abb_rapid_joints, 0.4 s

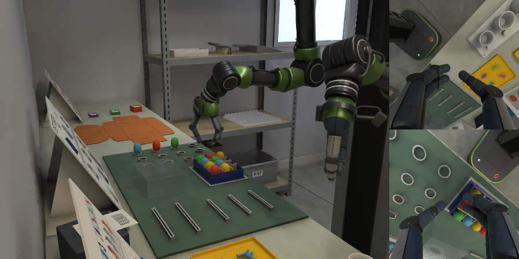R joints -3 -15 114 -31 -73 -126, 409 -259 895, 0 1 -100, -67 75 0, 31, tips 0 -25 145, 12 24 147, -12 24 147. L joints 6 -19 131 -21 -78 -148, 378 290 981, 0 -1 -100, 77 64 0, 16, tips 0 17 146, 12 -16 146, -12 -16 146. Torso joints 736. Base. Camera 905 803 1266, -38 -88 -27, -92 40 -2
T_ROB_R: MoveAbsJ [-2.7,-15.5,113.8,-31.2,-72.9,-126.3], vmax, fine, tool0;
T_ROB_R: g_MoveTo 31.4;
T_ROB_R: Set_thumb [0.0,-24.8,145.1];
T_ROB_R: Set_index [11.5,23.9,146.6];
T_ROB_R: Set_middle [-11.5,23.6,146.6];
T_ROB_L: MoveAbsJ [5.8,-19.1,131.2,-21.3,-78.0,-147.9], vmax, fine, tool0;
T_ROB_L: g_MoveTo 15.8;
T_ROB_L: Set_thumb [0.0,17.1,145.6];
T_ROB_L: Set_index [11.5,-15.7,146.4];
T_ROB_L: Set_middle [-11.5,-15.7,146.4];
Set_torso [736.3];
Set_base [0.0,0.0,0.0];

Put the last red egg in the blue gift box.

T_ROB_R: MoveAbsJ [14.5,-1.8,101.1,-26.2,-68.9,-137.3], vmax, fine, tool0;
T_ROB_R: g_MoveTo 32.4;
T_ROB_R: Set_thumb [0.0,-25.8,145.1];
T_ROB_R: Set_index [11.5,24.5,146.6];
T_ROB_R: Set_middle [-11.5,24.2,146.6];
T_ROB_L: g_MoveTo 15.4;
T_ROB_L: Set_thumb [0.0,17.1,145.7];
T_ROB_L: Set_index [11.5,-15.8,146.3];
T_ROB_L: Set_middle [-11.5,-15.8,146.3];
Set_base [0.0,0.1,0.0];
